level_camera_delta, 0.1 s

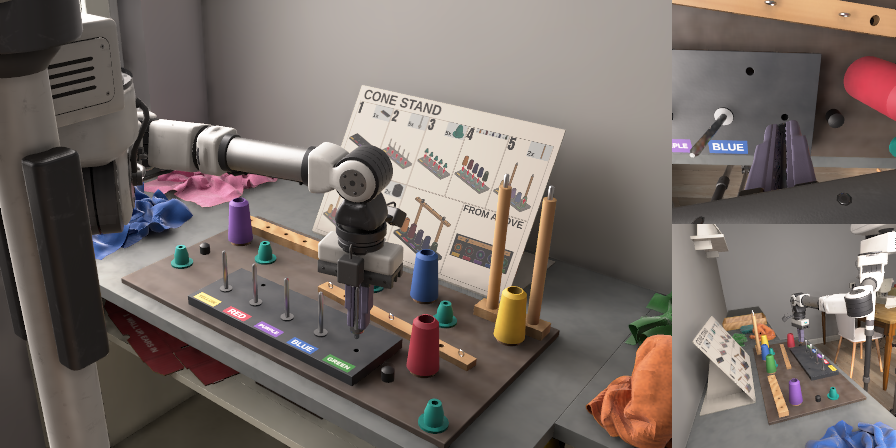R 39 603 953, 0 100 0, 91 0 -41, 7. Base. Camera 687, 0 43 90, 100 -1 0

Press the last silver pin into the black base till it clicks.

R500514500500500500493 B500500500
